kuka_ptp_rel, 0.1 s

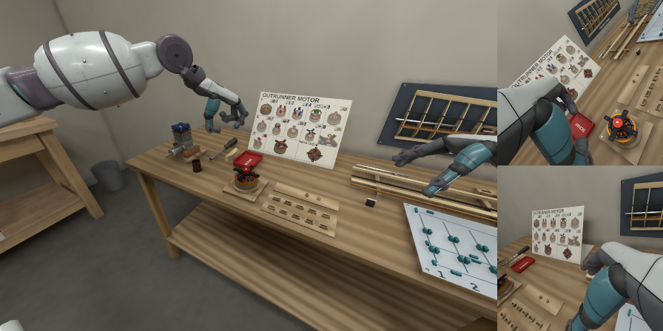R joints -25 123 59 104 129 -31 26, 773 -146 177, -18 65 -74, 97 26 -1, 119, tips 21 -14 152, 30 130 154, 6 130 154. L joints 151 75 -99 108 98 -63 4, 719 376 209, 3 -1 -100, -87 50 -3, 29, tips 24 -24 134, 24 -93 135, 9 -54 93. Torso joints 286. Base. Head 29 32. Camera 255 43 431, 74 40 -54, 48 -88 0

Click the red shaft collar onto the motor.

END
